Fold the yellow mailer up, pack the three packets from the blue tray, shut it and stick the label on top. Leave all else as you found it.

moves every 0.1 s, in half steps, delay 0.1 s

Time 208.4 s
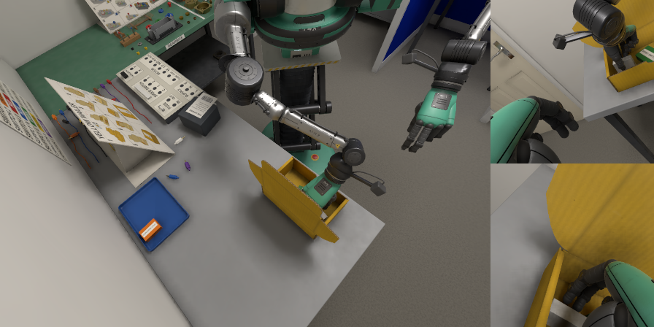C560 R535680306506599490417500445027t515526624i524569625m506567625r490540566l478539559e487607372 L597647348494599487543514589060t515491624i524416625m506416625r490460566l478461560e663593442

Rt500505499i500497499m500497499r500500499l501500499
Rt500504500i500496500m500498500r500500501l501500501
Rm500496500r500500501
Rt500502501i500497501m500497501l500500501
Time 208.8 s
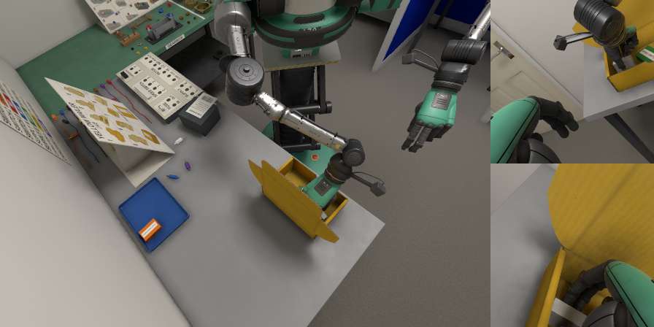C560 R535680306506599490417500445021t515529624i524565625m506565625r490540566l479539560e486607372 L597647348494599487543514589060t515491624i524416625m506416625r490460566l478461560e663593442

Rt500503500i500496500m500496500
Rt500503500i500495500m500496500
Rt500504500i500495500m500495500
Rt499504500i500495500m500495500
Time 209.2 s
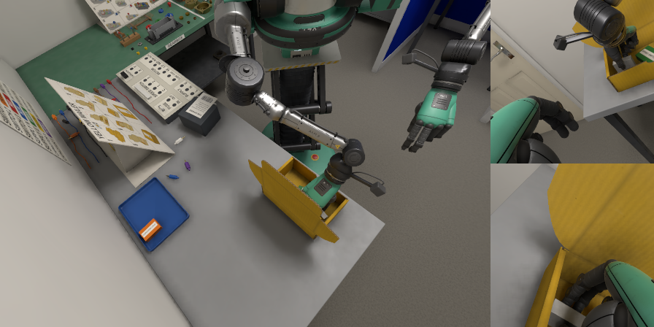C560 R535680306506599490417500445014t516531624i524561626m506560625r490540566l479539560e486607372 L597647348494599487543514589060t515491624i524416625m506416625r490460566l478461560e663593442

Rt500502499i500499499m500500499
Rt500506498i499498499m500498499r500500498l500500498
Rt501511496i499497498m500497497r500500497
Ri499496499m500495498l501500497
